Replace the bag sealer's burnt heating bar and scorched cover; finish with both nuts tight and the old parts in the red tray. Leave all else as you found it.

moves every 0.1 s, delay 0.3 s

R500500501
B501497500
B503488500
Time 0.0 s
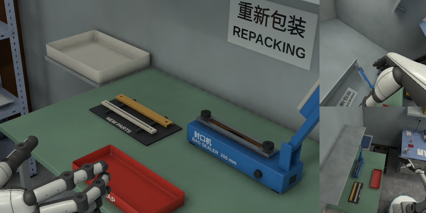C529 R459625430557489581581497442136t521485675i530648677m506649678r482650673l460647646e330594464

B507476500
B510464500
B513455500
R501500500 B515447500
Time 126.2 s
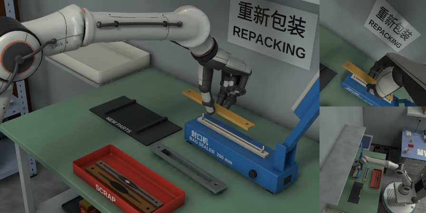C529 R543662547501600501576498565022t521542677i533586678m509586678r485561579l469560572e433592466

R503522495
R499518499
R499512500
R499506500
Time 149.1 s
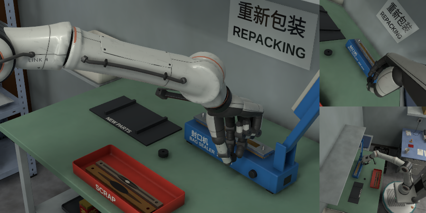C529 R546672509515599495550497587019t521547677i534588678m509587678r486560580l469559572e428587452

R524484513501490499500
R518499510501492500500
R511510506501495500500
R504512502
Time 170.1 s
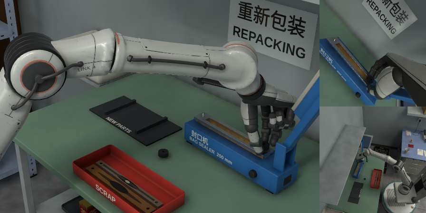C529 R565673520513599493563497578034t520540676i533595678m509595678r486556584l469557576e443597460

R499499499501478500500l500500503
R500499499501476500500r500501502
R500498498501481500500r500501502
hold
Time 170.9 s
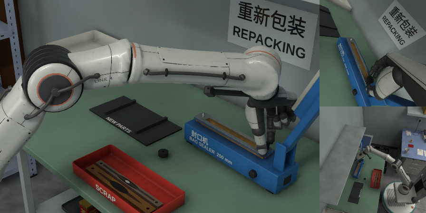C529 R566673519516599499531496595036t521538676i533595678m509595678r486557594l469556585e451602458

hold
R499499500
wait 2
Rt500502500i500498500m500497500
Rt500504500i500496500m500495500
Ri500496500m500495500
Rt500503500i500496500m500495500
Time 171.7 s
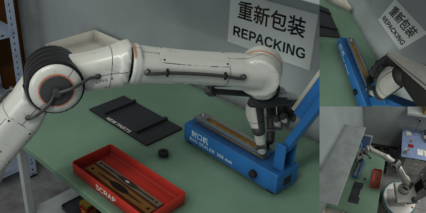C529 R565673519515599499531496595036t521538676i533595678m509595678r486557594l470556585e452602459

Rt500503500i500496500m500495500
Rt500503500i500495500m500495500
Rt500503500i501500500m500500499
Rt500503500i500501500m500501499
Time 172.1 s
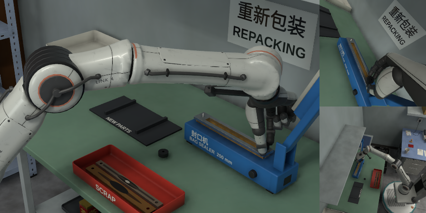C529 R565673519515599499531496595027t521542676i533591678m509589678r486557594l469556585e452602459

Ri500497499m500496498
Rt501510497i499491498m500491497r500501497l501500497
Rt502519494i498487497m499486496r500500496l501501496
Rt502522492i498487496m499486495r500500496
R499498499500502500500t502522493i498487496r500500496l501501496
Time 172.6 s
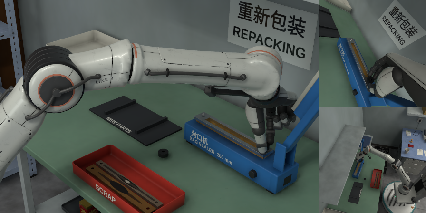C529 R565673519515599499531496595022t522546676i534590678m509589678r486557594l469556585e451602459

R499499500500510500500r500500496
R499499501499519499500r500500496l501501497
R499499500499523499500t502520494i497489497m500488496r500501496l500501497
R499499500499523499500t503518495i498491497m500489496r499501496l500501497
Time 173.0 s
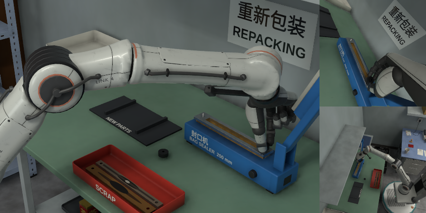C529 R566673520514599499534496594018t522547676i534587678m509586678r486557588l470557579e450601459

R500499499499514499500t505517495i498492498m500489496r499501496l500501497
Rt506519494i498491497m499488495r499501496l500501497
R499499498500501499500t506522493i497490497m499487495l500501497
Rt505523492i497489496m499487494r500502498l500501498
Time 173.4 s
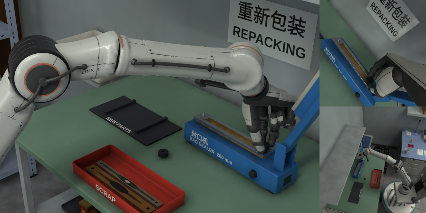C529 R565673520513599495560497580019t519546676i534586678m509587679r486558584l470558576e444597460

Rr500502499
R500499499t504517495i499491497m499490496
Rt501506499i500497499m500497499r500499500
Rt500499500i500501500m500501500l500500501
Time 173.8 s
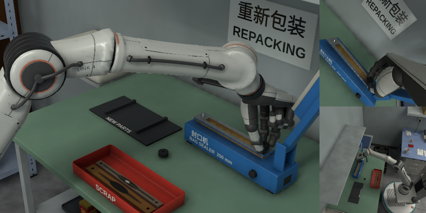C529 R565673520514599494563496578018t520546676i534586678m509586678r486559580l469559572e443596460

Rt500499500i499502500m500502500
Rt500499500i499502500m500502500
Rt500498500i500502500m500502500
Rt500495500i500505500m500506500r500499502l501499501
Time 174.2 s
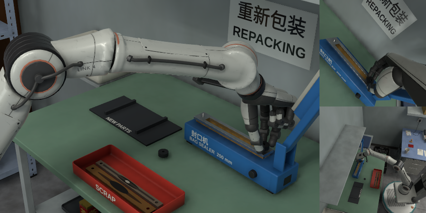C529 R565673520514599494563496578022t520545676i534587678m509588679r486559580l469560573e443596460

Rt501493500i500507500m500506500l501498505
Rt501496500i500507500r500499508l501497508
Ri500503500r500499506l500499505
R499499499500498500500i500499500l500500504
R498498499500490500500r500500503l500500502
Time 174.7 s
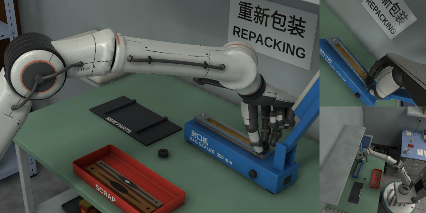C529 R566673520514599494563496578032t520540676i534593678m509593678r486558582l469558575e443597460

R498498499500481500500m500500499r500500503l501500502
R499499499500477500500r500500503l501500502
R500499498501477501500r500500503l501499502
R500499499501485501500r500500503
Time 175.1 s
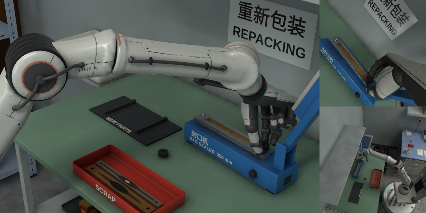C529 R565673520515599495554497584036t521538676i534595678m509595678r486557589l469557582e446598459

R499499499
Rl500499501
hold
hold
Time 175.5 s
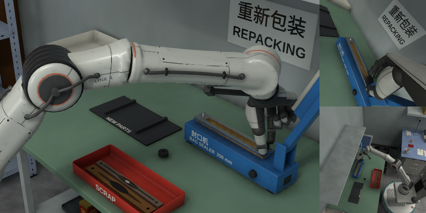C529 R566673520516599498531497595035t521538676i534595678m509595678r486557592l470556584e451602459

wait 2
Rt500504500i500495500m500496500
hold
Rt500504500i500495500m500496500
Rt500504500i500495500m500496500
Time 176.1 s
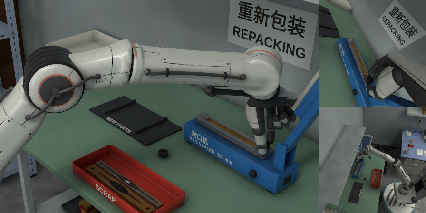C529 R566673519515599499531497595035t521538676i534594678m509595678r486557593l469555585e452602459

Ri500499500m500496500
Rt500504500m500496500
Rt500501500i500501499m500501500
Rt501507498i499493498m500497498r500500499l501500499
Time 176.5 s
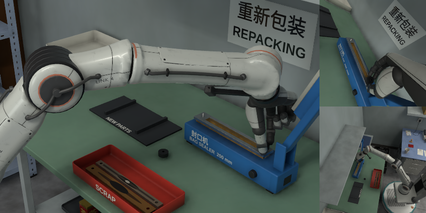C529 R566673520515599499531496595024t521544676i534589679m509589678r486557593l469555585e452602459

Rt502514496i498489498m499493497r500500496l501501496
Rt501513496
R499499500500505500500t501515495i498490497m500493497r500500496l501501496
R499499500500515500500r500500496l501501496
R499499500500522499500t503516496m500494498r500500496
R499499500499525499500t504518495i498490497m499493498r500501496l500501497
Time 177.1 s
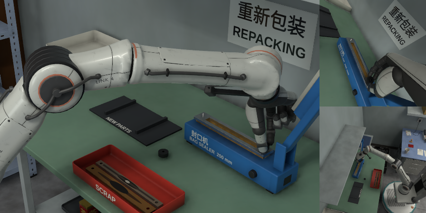C529 R566673520515599499531496595020t521546676i534588679m508587677r486557590l470556581e452602459

R499499500499519499500t506520494i498489497m499492497r499501496l500501497
Rt507522493i498488496m500490496r499501496l500501497
R500499499499502499500m500490496r499501497l500501497
Rt508522493r500502498
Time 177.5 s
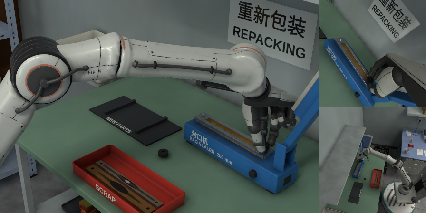C529 R565673520513599495557496582019t518546676i534587678m509587677r487557585l470557577e445598460

Rr500502498l500501498
hold
Rt504512497i499495498m500495498
Rt499500500i500499500m500499500r500499501l500499501
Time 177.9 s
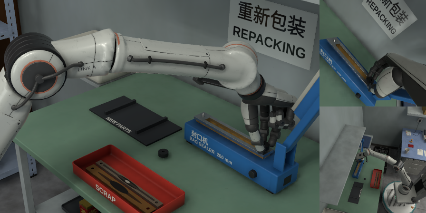C529 R565673520513599494563496578018t518546676i534586678m509586677r486559581l469559573e444597460

Rt500499500i500501500m500501500
Rt500499500i500501500m500502500
Rt501498500i500502500m500502500
R499499499t500498500i500503500m500503500
Rt502495500i499507500m500505500r500500504l501500502
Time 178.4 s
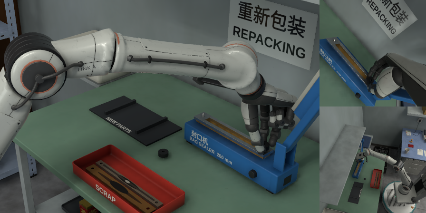C529 R566673520514599493563497578022t517544676i535588678m509588677r486558581l469558573e443597460

Rt502495500i499507500m500505500r500499505l502496504
Rt503497500i499506500l501498507
Ri499502500r500499507
R498498499500495500500t501499500i500499500l501499504
R498498499500485500500r500500506l500500502
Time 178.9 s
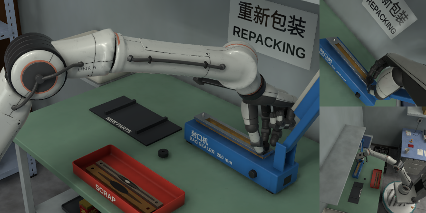C529 R566673520514599493563497578033t519540676i534594678m509593677r486558584l469557576e444597460

R499499498501478500500l500500503
R500499499501476500500l500500502
R500498499501481500500l501500502
R499498500501491501500
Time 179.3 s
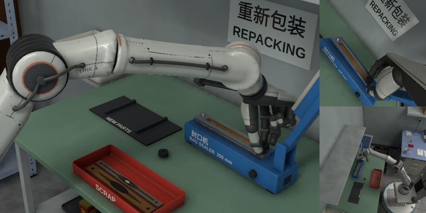C529 R565673520515599495551497586035t521538676i534595678m509594677r486557592l470555582e447599459

R499499499
hold
hold
hold
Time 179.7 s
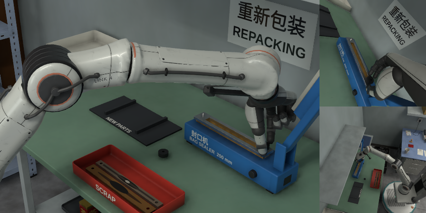C529 R566673520516599499531496595035t521538676i534595678m509594677r486557593l470555584e451602459

hold
hold
R499489500t501496500i500504500m500505500
R498479500
R494471501
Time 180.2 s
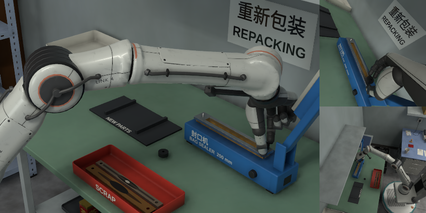C529 R566673520515599499531496595035t521538676i534595678m509594677r486557593l470555584e452602459

R487471503500501500500
R472482509500505502500
R457496514500508503500
R448506517500509503500
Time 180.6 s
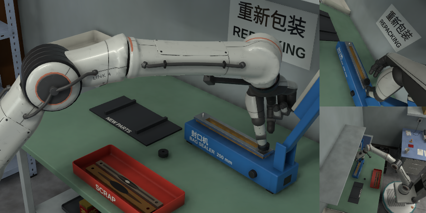C529 R563663520515599499531496595044t521534676i534599678m509599677r486557593l470555584e449600458

R443509518501510504500
R441511519501510504500
R443510519501510504500
R443510518501509504500
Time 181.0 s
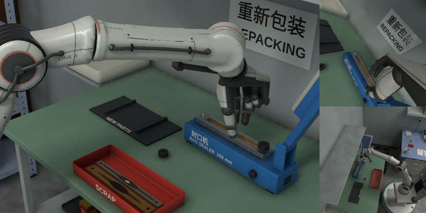C529 R545664526511599499543497590044t521534676i534599678m509599677r486557593l470555584e436591458

R445510517500509504500
R451509515500508504500
R459510513501507503500
R469516509501505503500
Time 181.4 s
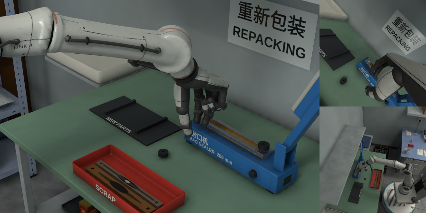C529 R517670536504600499558498582044t521534676i534599678m509599677r486557593l470555584e413583454

R478521507500504502500
R489524503
R495524501500500501500
R499519499
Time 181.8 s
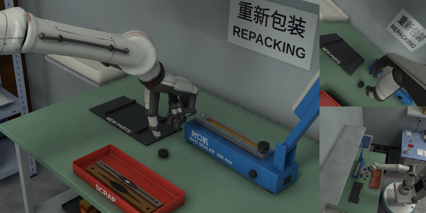C529 R504675540501600500564499577044t521534676i534599678m509599677r486557593l470555584e407581452

R500513499
hold
hold
hold
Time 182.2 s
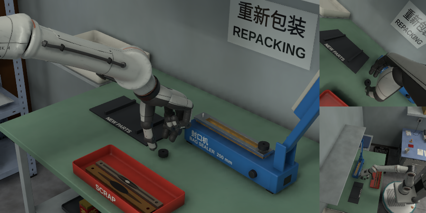C529 R502685541500600500565500576044t521534676i534599678m509599677r486557593l470555584e408582453

hold
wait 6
R501506499i500501500
R502511498t501513498i499495499m500495499r499500499l500500499
R502514498t500502500i500499500m500499500r499500501l500500501
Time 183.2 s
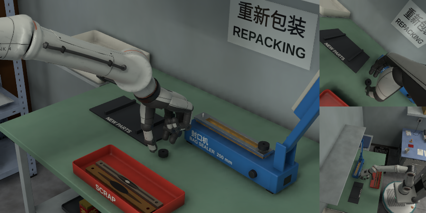C529 R502686541500600500565500576044t521534676i534599678m509599677r486557593l470555584e409582454

R502512499t500509498i499496499m500496499r500500499l500500499
R501511499t502524493i499488497m499488496r500501496l500501497
R500508499t500500501i500500501m500499500r501500500l501500500
Rt501509498i500495499m500495499r500500499l501500499
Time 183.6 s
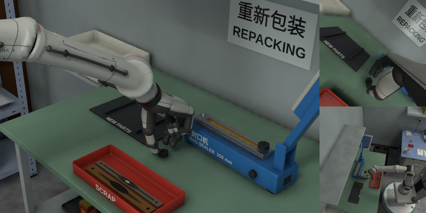C529 R503689541500600500565500576034t522541675i533596677m509597677r486557593l470556584e411582455

Rt499484504i501505502m501506503r500500503l500500502
R499500500t499487502l500500502
Rt499485503i500505502
Rt500503500i500499500m500497500
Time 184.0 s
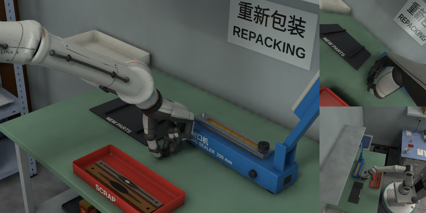C529 R503693540500600500565500576022t522549674i533592677m509592676r486557592l470556583e412583456

Rt500507500i500495500m500494500
Rt500508500i500494500
Rt500505500i500495500m500495500
Rt500504500i500494500m500494500
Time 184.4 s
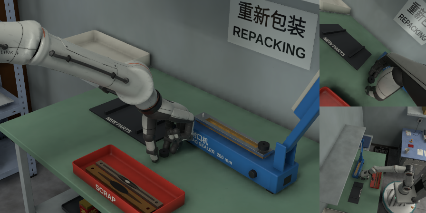C529 R503693540500600500565500576039t521535677i534595678m509596678r486557594l470556585e412583456

Rt500505500i500494500m500494500
Rt499500500i500494500m500498500
Rt500503499i500498499m499498499
Rt501509497i499497498m499496498r500500498l500500498
